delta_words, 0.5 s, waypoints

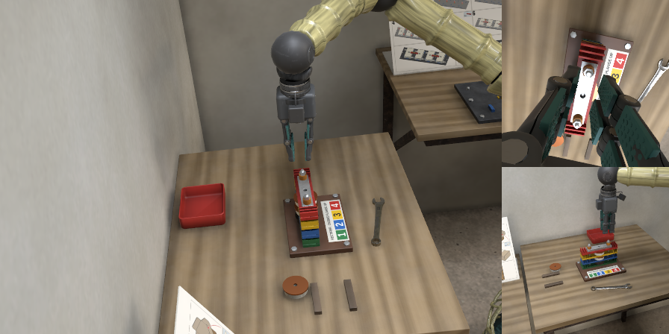R 27 754 1165, -1 100 0, 100 1 -6, 23. Camera 951, -6 56 83, 99 11 0

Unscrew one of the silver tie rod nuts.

R right 3 down 57 away 6 tipaway 0
